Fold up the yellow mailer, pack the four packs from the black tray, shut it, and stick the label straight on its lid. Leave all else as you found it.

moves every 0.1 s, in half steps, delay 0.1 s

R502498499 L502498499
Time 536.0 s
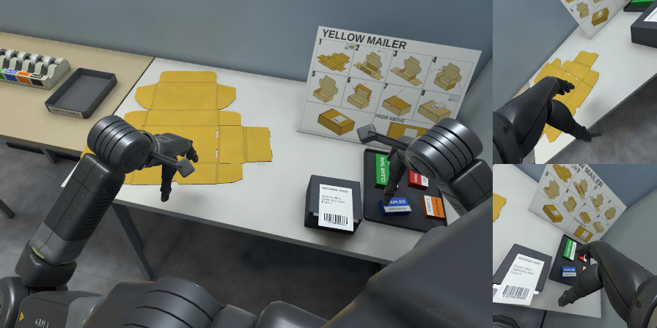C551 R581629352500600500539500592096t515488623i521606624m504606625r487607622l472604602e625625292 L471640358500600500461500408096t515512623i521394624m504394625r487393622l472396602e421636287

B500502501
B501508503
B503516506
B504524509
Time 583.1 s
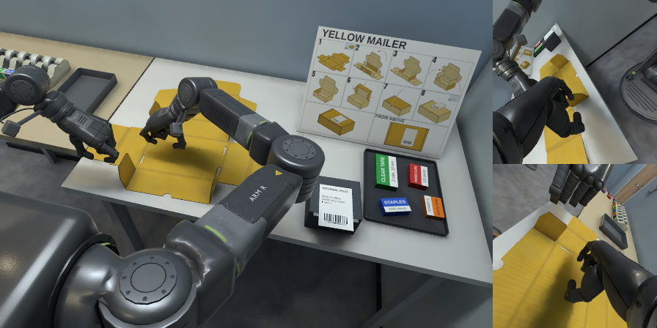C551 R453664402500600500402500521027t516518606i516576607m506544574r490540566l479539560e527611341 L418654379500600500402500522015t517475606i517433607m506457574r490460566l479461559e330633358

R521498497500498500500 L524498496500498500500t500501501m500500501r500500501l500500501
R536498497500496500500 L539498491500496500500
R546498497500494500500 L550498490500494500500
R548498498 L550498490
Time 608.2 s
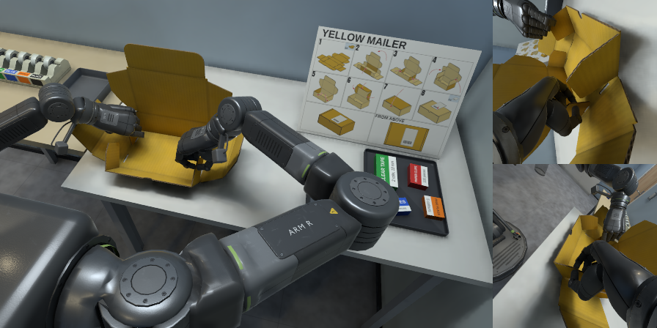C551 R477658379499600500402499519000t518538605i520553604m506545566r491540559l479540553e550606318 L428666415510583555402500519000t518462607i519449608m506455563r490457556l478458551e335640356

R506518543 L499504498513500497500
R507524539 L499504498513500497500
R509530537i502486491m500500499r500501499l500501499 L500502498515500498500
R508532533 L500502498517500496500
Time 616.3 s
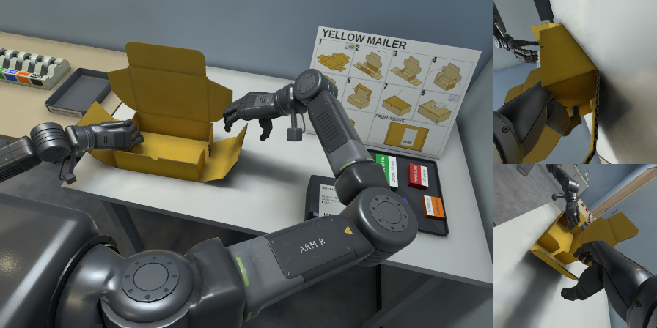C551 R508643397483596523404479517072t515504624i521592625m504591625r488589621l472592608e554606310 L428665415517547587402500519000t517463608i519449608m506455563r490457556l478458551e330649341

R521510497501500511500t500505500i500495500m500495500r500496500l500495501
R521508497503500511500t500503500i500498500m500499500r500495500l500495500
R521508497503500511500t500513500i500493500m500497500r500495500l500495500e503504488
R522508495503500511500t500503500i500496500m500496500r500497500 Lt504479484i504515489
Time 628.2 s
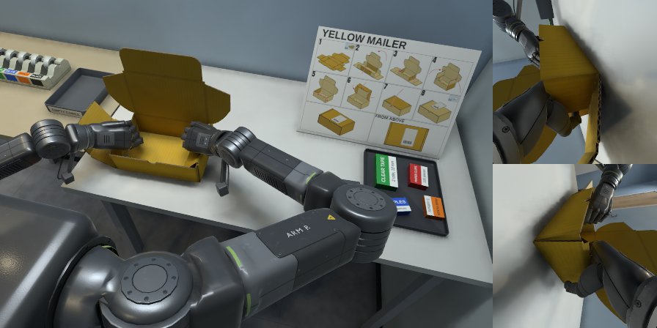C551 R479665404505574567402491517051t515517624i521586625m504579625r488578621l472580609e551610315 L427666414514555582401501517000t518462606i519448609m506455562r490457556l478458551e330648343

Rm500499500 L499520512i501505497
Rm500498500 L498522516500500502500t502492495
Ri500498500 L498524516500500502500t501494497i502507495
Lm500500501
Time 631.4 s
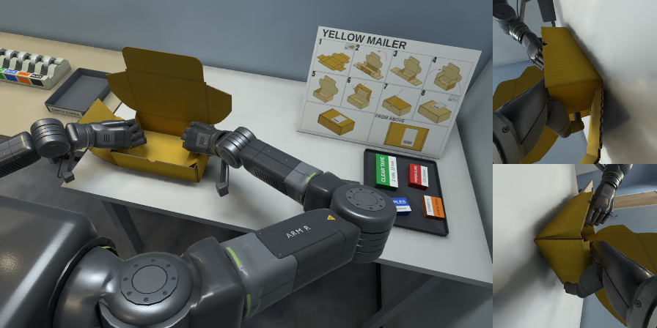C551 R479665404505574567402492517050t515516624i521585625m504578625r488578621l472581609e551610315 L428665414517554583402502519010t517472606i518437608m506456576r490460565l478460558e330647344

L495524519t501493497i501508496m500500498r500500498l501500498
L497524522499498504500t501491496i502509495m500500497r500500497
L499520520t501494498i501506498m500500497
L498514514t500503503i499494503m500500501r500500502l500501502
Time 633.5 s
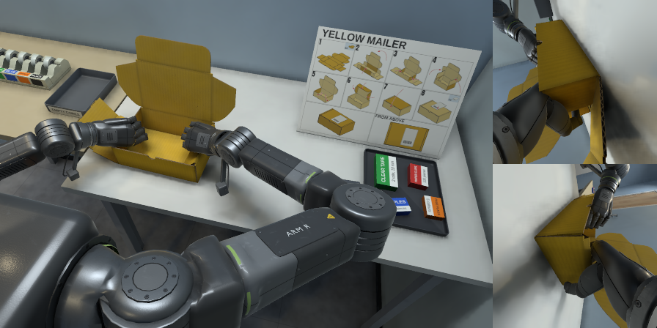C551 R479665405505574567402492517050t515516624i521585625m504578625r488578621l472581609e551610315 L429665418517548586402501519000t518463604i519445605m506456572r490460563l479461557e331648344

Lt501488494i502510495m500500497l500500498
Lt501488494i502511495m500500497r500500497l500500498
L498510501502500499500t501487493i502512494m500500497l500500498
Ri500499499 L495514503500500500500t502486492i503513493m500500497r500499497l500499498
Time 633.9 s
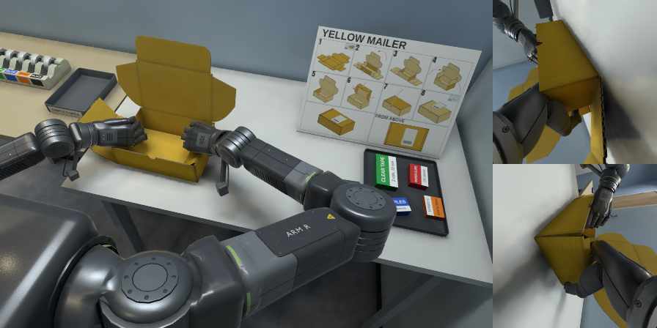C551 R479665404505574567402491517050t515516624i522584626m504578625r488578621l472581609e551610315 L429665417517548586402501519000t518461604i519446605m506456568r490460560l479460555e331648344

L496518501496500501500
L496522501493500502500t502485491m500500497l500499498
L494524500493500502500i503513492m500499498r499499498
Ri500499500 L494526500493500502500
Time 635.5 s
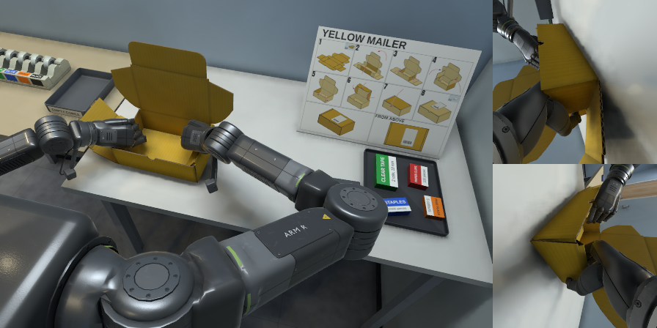C551 R479665404519575563403503526034t515526623i521577625m504572625r488575621l473577609e549613318 L428667416516556581402500519000t517461605i519446606m506455563r490457556l478458551e330646346

R504508499502498499500t502516496i499492499m500495499r500496500l500496500
R506506500504498501500t503516496i500492499m500495499r500496500l500497500
R506506500503498503500t504516495i500491498m500496499r500496500l500497500
R508506500503500505500t504516495i500490498m500495499l500497500
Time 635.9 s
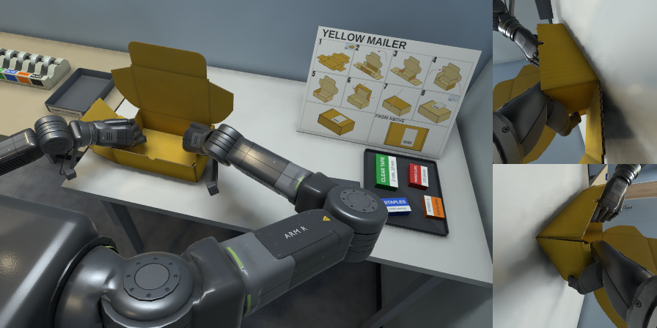C551 R480666404521573565403505525021t513532622i521571625m504567624r488569621l472570609e549613317 L428667416516556581402500519000t517461605i519446606m506455563r490457556l478458551e331646346

R508506500502500507500t505515495i499489497m500493498r500497500l500497500
R510506501502500507500t505515495i499488497
R508506500t505515495i500487497m500491497
R506506501502500500500t505515495i500487497l500499500
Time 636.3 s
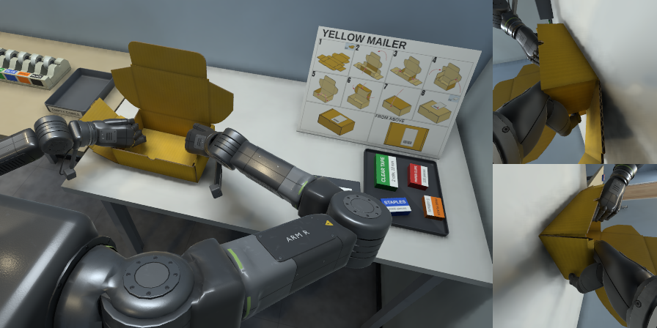C551 R481666404518573566403501525016t513537621i521570625m504566624r488565621l472567609e550614314 L428667416516556581402500519000t517461605i519446606m506455563r490457556l478458551e330646346

R504504501t506515495i500486497m501489497r500499500l500499500
Rt506517494i499486496l500498500
Rt506518493i499485496m501488496r500498500
Rt506519492i499484495m500488495l500498500
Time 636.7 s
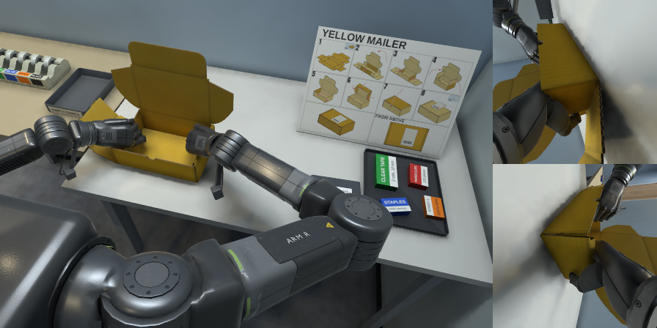C551 R482666404518572567403500525014t514538621i521568625m504565625r488564621l472566609e550614314 L428667416516556581402500519000t517461605i519446606m506455563r490457556l478458551e331646346

Rt506520492m500487495
Rt507521491i499484495m500487495r500498500
Rr500495498
hold
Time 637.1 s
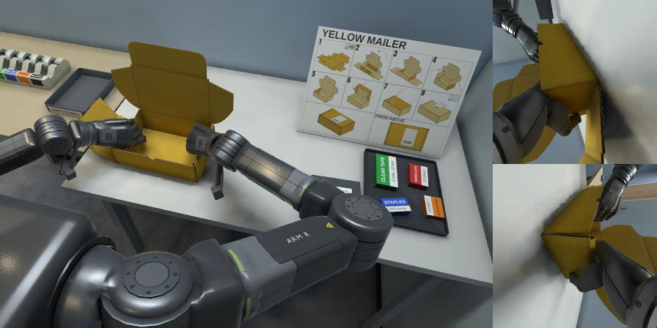C551 R482666404518572567403500525012t513539621i521567625m504564625r488563622l472564609e550614314 L428667416516556581402500519000t517461605i519446606m506455563r490457556l478458551e331646346

Rt507521491i500484495m500486494l500499500
hold
hold
Rt508522491r500497499l500499500
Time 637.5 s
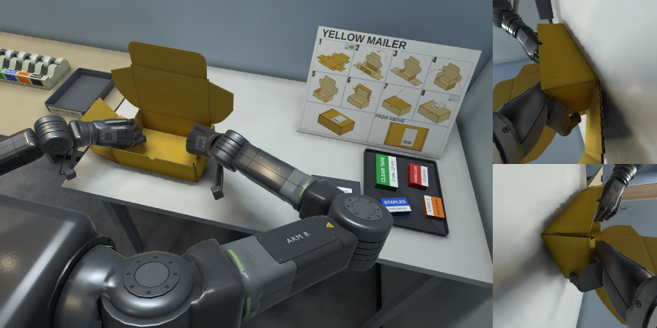C551 R482666404518572567403501525011t513539622i521566625m503563625r488562621l472563609e550614314 L428667416516556581402500519000t517461605i519446606m506455563r490457556l478458551e331646346

hold
R504506501
R503512503498500501500
R503518503495500503500
hold
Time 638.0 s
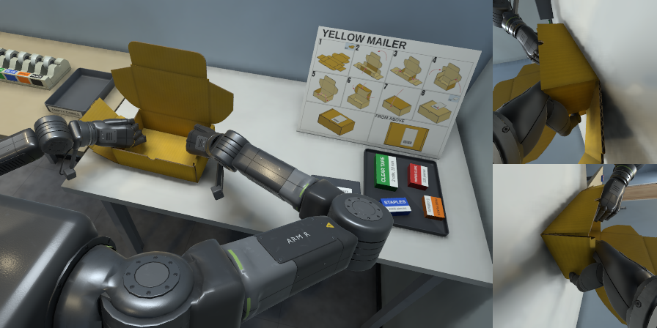C551 R482666404518572567403500525010t513539622i521565624m503563625r487562621l472562609e550614314 L428667416516556581402500519000t517461605i519446606m506455563r490457556l478458551e331646346

R502516500498502500500
R502518500509502496500
R500520498518502494500
R500520498524500494500
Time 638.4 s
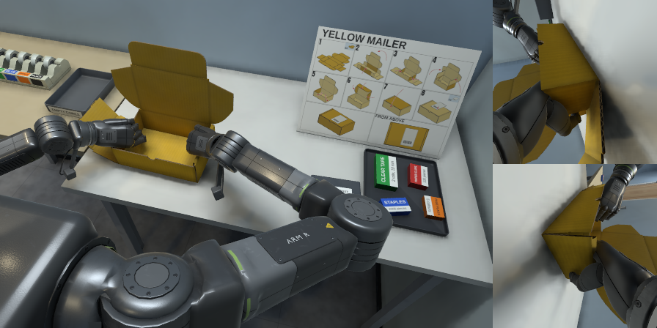C551 R482667404518571568403500525008t513539622i521563624m503562624r487561621l472562609e550615313 L428667416516556581402500519000t517461605i519446606m506455563r490457556l478458551e331646346

R503522497525500492500t505524488m501492497
hold
R503528497514498495500t503526488i499490497m501493498l500499500
Rl500498500
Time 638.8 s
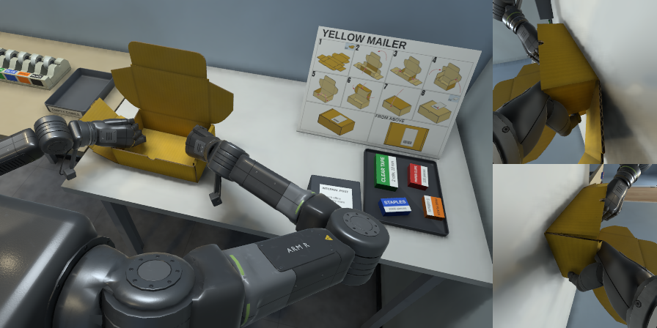C551 R482666404521563574404500527004t517539622i521558623m504559623r487560620l472562609e550620310 L428667416516556581402500519000t517461605i519446606m506455563r490457556l478458551e331646346

hold
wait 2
R501528496516494496500t502521491i500494498m500495498
R501530496t501517493i500496499m500496499
Rt501515494i500498499r500500501
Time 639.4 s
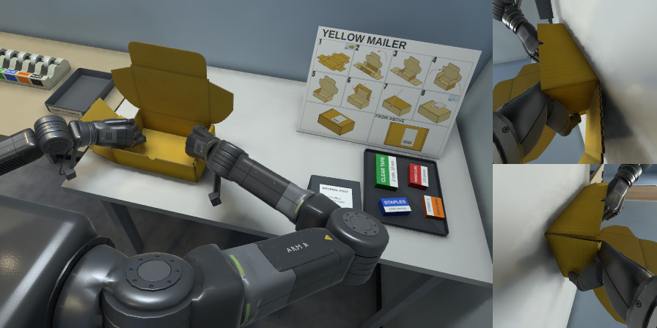C551 R482666404521563574404501527004t516539622i520558623m504558624r487559620l472560609e550620310 L428667416516556581402500519000t517461605i519446606m506455563r490457556l478458551e331646346

Rt501513495i500499499m500497499
Rt501512496
R502528499515496498500t501511496i500499500m500498499r500499500
hold
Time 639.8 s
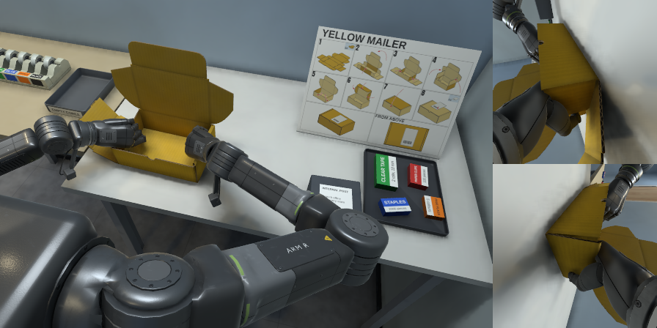C551 R482666404522563574404501527005t515538623i520559623m504558624r487560621l472560609e550621310 L428667416516556581402500519000t517461605i519446606m506455563r490457556l478458551e331646346

Rt502510496i501500500
Rt501510497r500499500
hold
Rt501510497
R502524499509494498500i499500500r500499500
R504518499500494500500
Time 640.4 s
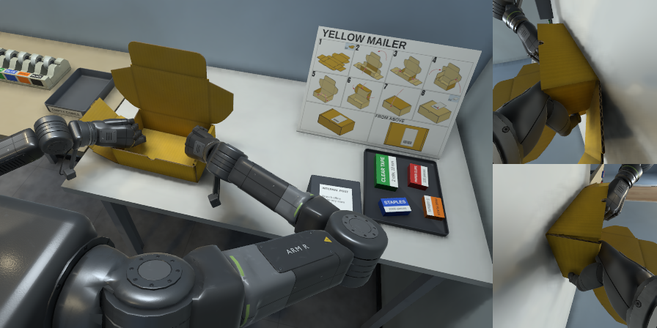C551 R482666404522563575404500528006t515537623i521559623m504559624r487559621l472560609e550621310 L428667416516556581402500519000t517461605i519446606m506455563r490457556l478458551e331646346

R504510501493496502500
R503502503491496504500t502509497r500498499
R503496503490496506500l501499500
R503494505491496504500t503508498
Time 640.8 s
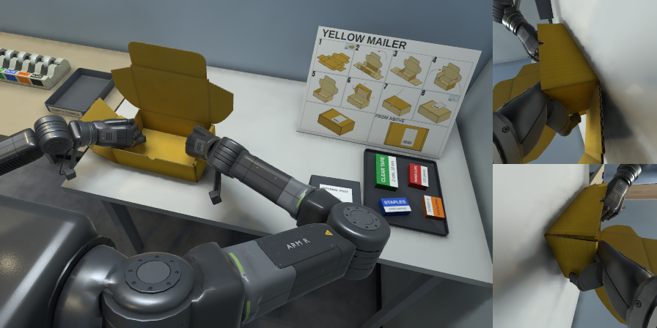C551 R482667404520568570404501527006t513538623i520560623m504559624r487559622l472560609e550618312 L428667416516556581402500519000t517461605i519446606m506455563r490457556l478458551e331647346

R501492504493498502500t501504499m500498500r500499500
R501492504493500502500t499500500m500499500r500499500l499501500
R501490502493500502500t499499500i500501500m500501500r500501500l499502500
R501484502491500502500t499498500i500502500r500502500l499503500
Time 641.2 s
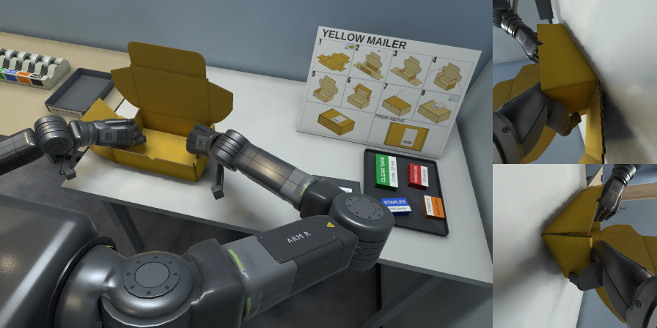C551 R482666404518572567403501525007t514538623i520560624m503560625r487560622l473560609e551614314 L428667416516556581402500519000t518461605i519446606m506455563r490457556l478458551e330646346

R500470500487500503500t499500500i500500499m500500499r501500500l500501500
R499448498480502507500t500499500i500501500m500500499r500500499l500501500
R495430495473500508500t500496500i500504500m500504499r500504500l500504500e501436521
R490422491466500510500
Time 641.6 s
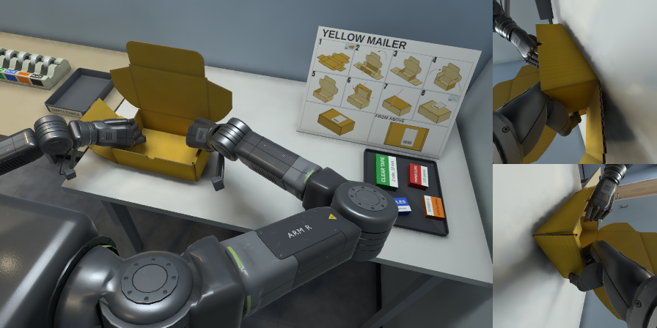C551 R482661403516578560403500525009t513537623i520562623m503561625r488561622l472562609e551608316 L428667416516556581402500519000t518461605i519446606m506455563r490457556l478458551e330646346

R475434494461500509500t500495500m500504500l500504500
R457460497458500510500t501495501i500502501m500502501r500504500l500505500
R446482501458500510500t501495501i500500501r500502500l500503500
R442492502458500510500t501496501
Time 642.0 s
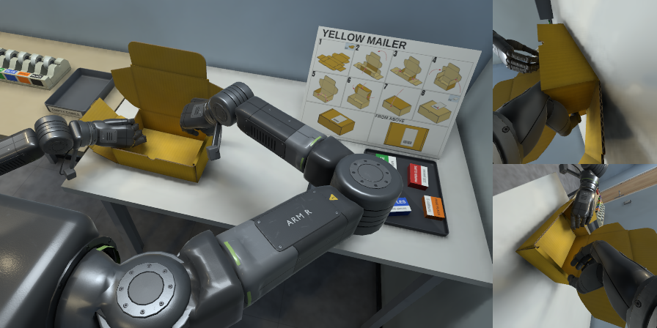C551 R478649401511591540403501525019t513532623i520566624m503566624r487566622l472567609e549598322 L428667416516556581402500519000t518461605i519446606m506455563r490457556l478458551e330646346

R441494504459502508500i501499501r500499500
R441496504459502508500
R448516503463502507500t501501500i500502500m501500500l500499500
R458546502469500507500t501500500i499500500e457522539
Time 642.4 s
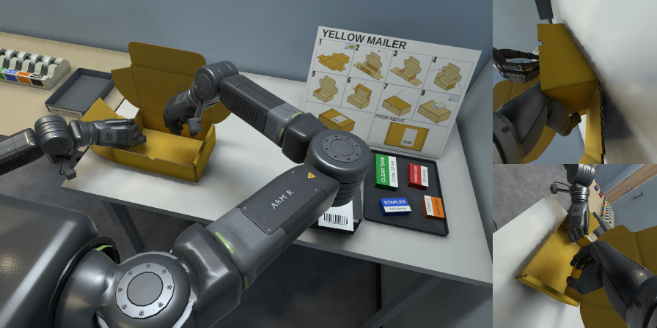C551 R467648400506599514403502526023t514528624i521566625m503566625r487567622l472569609e540597333 L428667416516556581402500519000t518461605i519446606m506455563r490457556l478458551e330646346

R475578502480500505500i500499500e466536527
R489596501i500499500e479546511
R498590501e489544501
R500568500500500500500
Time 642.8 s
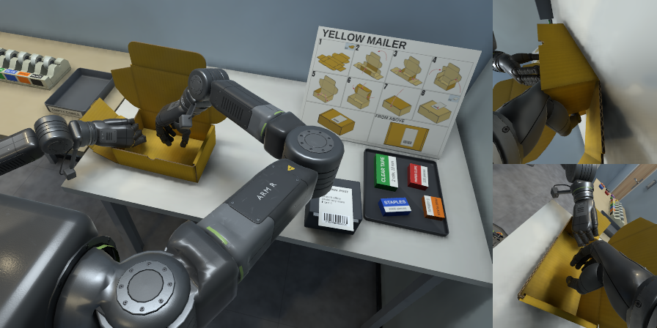C551 R461660400502600499403503525023t515528624i521566625m504566625r487566622l472568609e533603339 L428667416516556581402500519000t518461605i519446606m506455563r490457556l478458551e331646346

R500544500
R500530500
R500520500
hold
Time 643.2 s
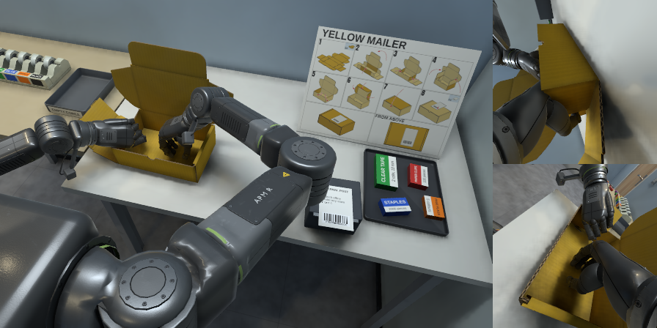C551 R461670400502600499403503525023t515528624i521565625m504566625r487566622l472568609e532609339 L428667416516556581402500519000t518461605i519446606m506455563r490457556l478458551e330647346

R502510500i500501501
Rt500503500
Rt500507499i500499500m500499500
Rt501509498i500498500m500498500 L497516505
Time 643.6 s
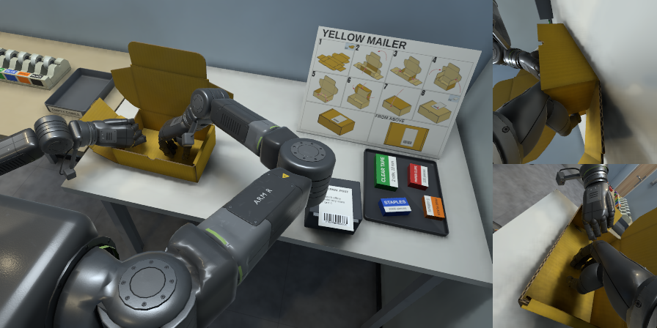C551 R460670400502600499403502525021t515529624i521564625m504566625r487566622l472568609e532609339 L428667416516556581402500519000t518461605i519446606m506455563r490457556l478458551e331647346

Rt500505499 L497510505
Rt500494501i500502501m500501501 L497502503t502489494i502510495
Ri500503501 L497500503t501496498i501504498
Ri500504501m499503501 Lt500501500i500499500
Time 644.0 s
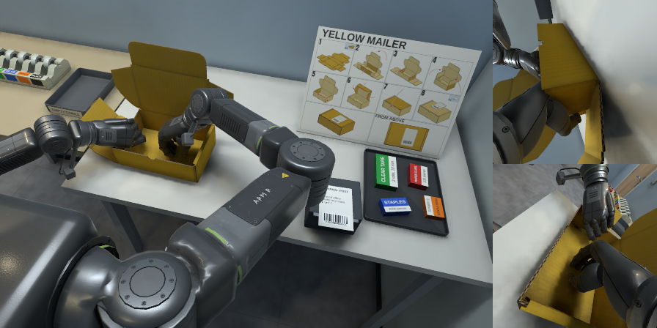C551 R460671400501600499403502525016t515532624i521563625m504564625r487566622l472568609e532609339 L428667416515556581402500519000t518461605i519446606m506455563r490457556l478458551e330646346

Ri500505501 Lt500501500i500498500
Lt500502500i500497500
R500500500500500500500 L500500500500500500500t500503500
Rt499498501i500505502m500503501 Lt500505501i499496500
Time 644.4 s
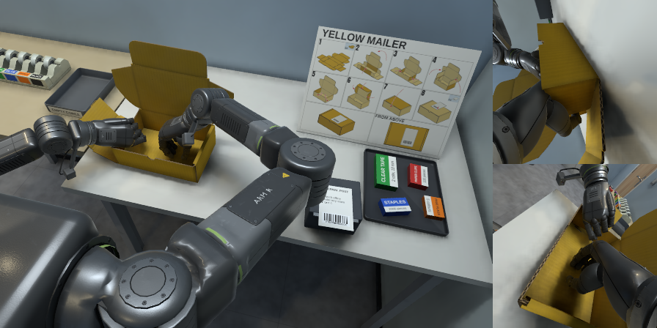C551 R460671400502600499403502525021t515529624i521564625m504565625r487566622l472568609e532609338 L428667416516555582402500519000t518462605i519444606m506455563r490457556l478458551e330647345

Lt500505501
Ri500504501 Lt499504501
Rt500501500m500499500 Lt500503499
Lt500501499
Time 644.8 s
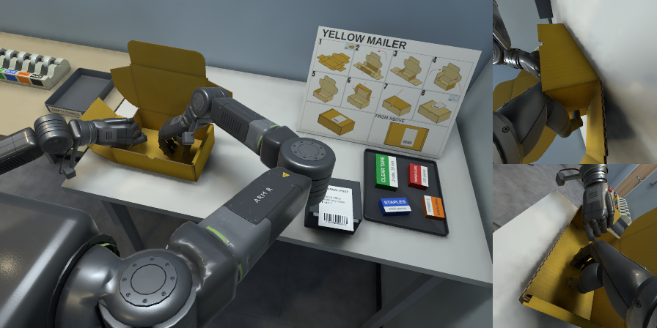C551 R460670400501600499403501525025t515527625i521567626m504568626r487566622l472568609e532609338 L428667417516556581402500519005t517468606i518441606m506455563r490457556l478458551e330646346

Ri500502500 L500502498
Ri500501500 L499504498504502499500t500499499
hold
Ri500500501
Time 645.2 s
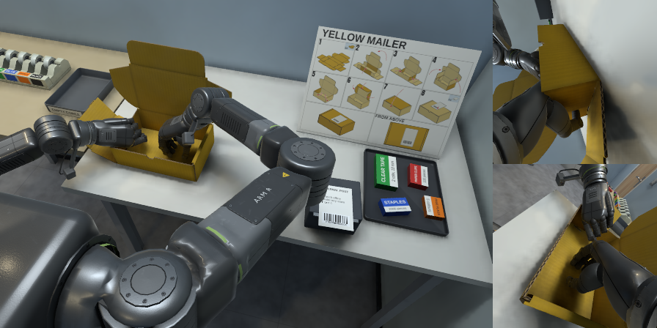C551 R460670400501600499403501525024t515528625i521568626m504566626r487566622l472568609e532609338 L428667417516555582402500519006t518468605i518440606m506455563r490457556l478458551e330646346

Lt500499500
Ri500499500 L500504498502500500500
Lt500499500
Lt500499500
Lt500500501i500498500m500500501r500501501l500500501
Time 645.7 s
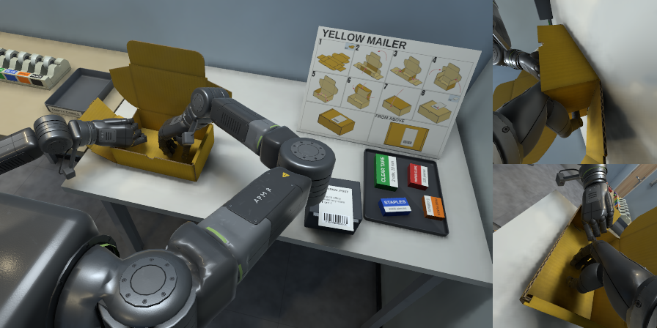C551 R460670400501600499403501525024t515528625i521567626m504566626r487566622l472568609e532609338 L428667416516556582402500519004t518467605i518440606m506455563r490457556l478458551e330646346

Ri500499500 L498490500498502501500t500502501m500501505r500502504l500502504
L498470501489504501500t500502502i500498501m500502507l500501503
Ri501498500 L497442503481506503500t499506502i499495501m500502507r500502506l500501504
L495422503472508505500t500502501i499498501m500500506r500500504
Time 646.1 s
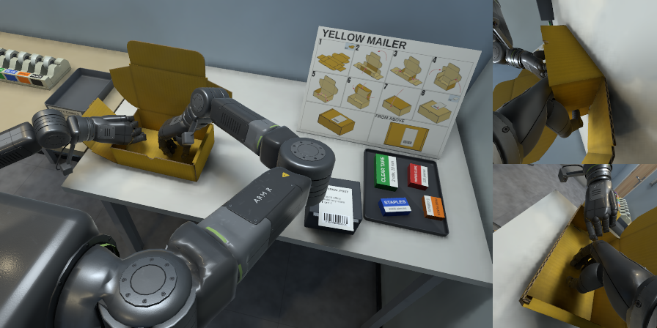C551 R460670400501600499403501525023t515528625i521566626m504566626r487566622l472568609e532609339 L427664417517560578402500521006t517468606i518438607m506456568r490459559l478459554e329644348

L489420503465508510500t500506501i499494501m500500505r500500503l501502504
L481432503462506511500t500500499i500499500r500500502
L474446504460502510500t499506501i499494500r500500502l501501503
Ri499501500 L468454504461500509500t500501500i500499500r500500502
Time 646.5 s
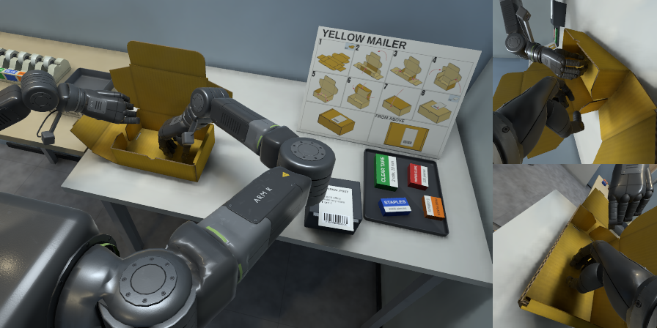C551 R460670400501600499403501525023t515528625i522565626m504566625r487566622l472568609e532609338 L425652417516577562403499525013t517473607i517434608m506457574r490459563l478461558e329633358

Rt500500499i499501499 L466456506461500509500t499506501i499494500r500500502
L466460506462500511500t500501499i500499500l500500501
L467460506462500511500t499506499i499494500
L468462504460500510500t500502499i500499500
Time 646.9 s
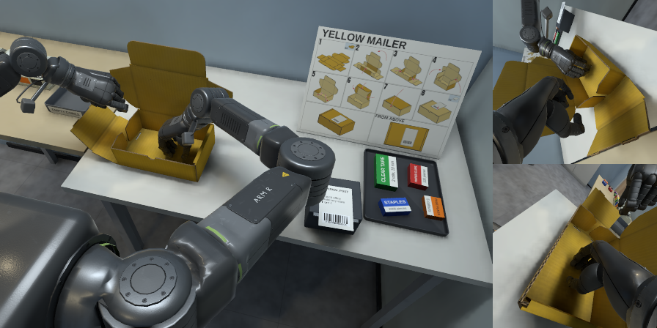C551 R460670400501600499403501525022t515528624i521565625m504565625r487566622l472568609e532609338 L418645417511591541403500525019t517477607i517429608m506457574r490459565l479461559e331625364

Ri500500501 L470464505465500510500t499505500i499494500
Rm501501500 L474468504469500509500t500504500
L483476502480500507500
L492488500489500503500t500502500
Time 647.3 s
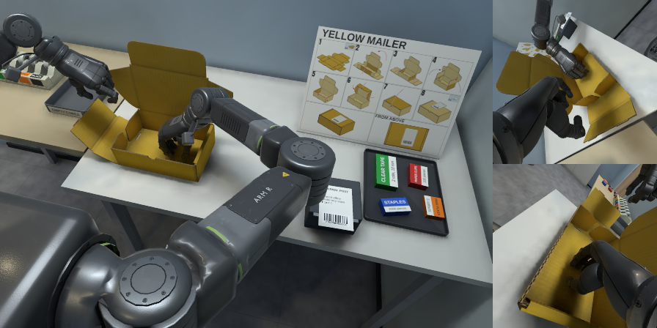C551 R460670400501600499403501525023t515528624i521565625m504566625r487566622l472568609e532609338 L412639418505598519403500525027t516483607i516424608m506457574r490459566l478461559e335619368

hold
Ri500502500m499500500 Li500499500
hold
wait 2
Ri501502501
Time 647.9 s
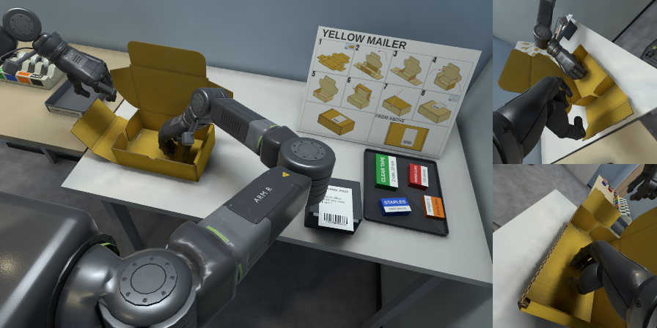C551 R460670400501600499403501525023t515528624i521565625m504566625r487566622l472568609e532609338 L412638418505599516403500525029t516484607i516422608m506457574r490459566l478461559e336617370

L500500498
hold
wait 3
Lt501503506i500496507m499500507r500501502
Ri499501500 Lt502510513i501486515m498492527r499501519l501502508
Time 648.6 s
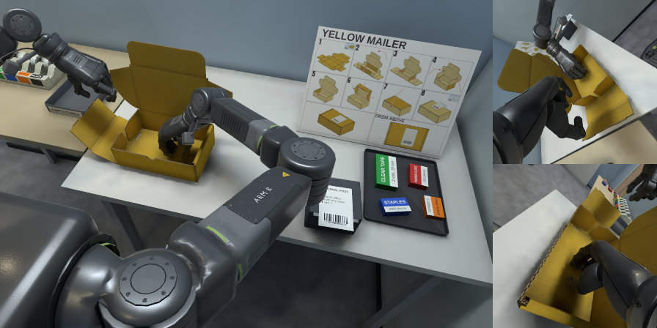C551 R460670400501600499403501525023t515528624i522566626m504566625r487566622l472568609e532609338 L411638418505599516403500525029t516484607i516422608m506457574r490459566l478461559e336618369

Lt499520516i502477515m498467546r498487543l500496531
Lt498524511i504478509m498444543r497450553l496469547
Lt499518504i505488502m499450524r498435537l492438535
Lt500509499m501469506r499453514l491443514
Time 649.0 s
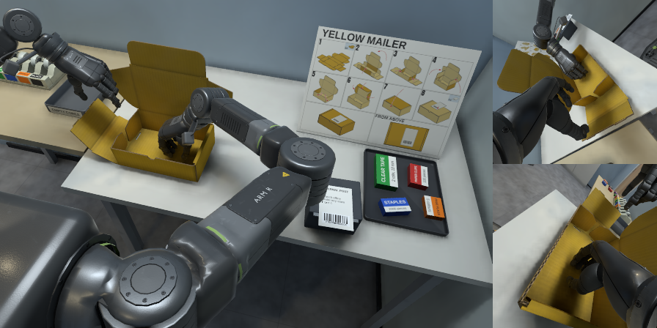C551 R460670400501600499403501525023t515528624i521566625m504566625r487566622l472568609e532609338 L411638418504599516403500525074t516502624i518399624m503429620r488448609l479458591e336618369

Lt500504499i502499500m500485499r501479499l496463496
Lr500490498l500486495
L500498498t499499501i500502501m500498500r500495499l502496498
Ri501501501 L494502500501500496500m500501500
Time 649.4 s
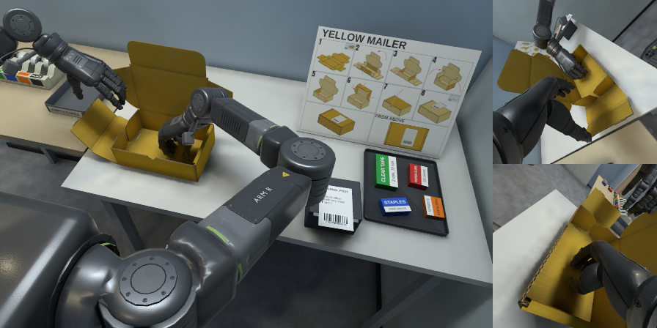C551 R460670400501600499403501525023t515528624i521566625m504566625r487566622l472568609e532609338 L411638418504599516403500525096t516512623i521394624m504395625r488398622l470398604e336618369

L484506504500500494500t500495501i500505501m500503500r500502500l501501501
L476510506499500489500t500497501m500501500r500503500
R503502497 L476512506497500489500t500488503i500508501m500504500r500506500l500502501
L476514506497500489500t500495501i500503500m500505500r500503500
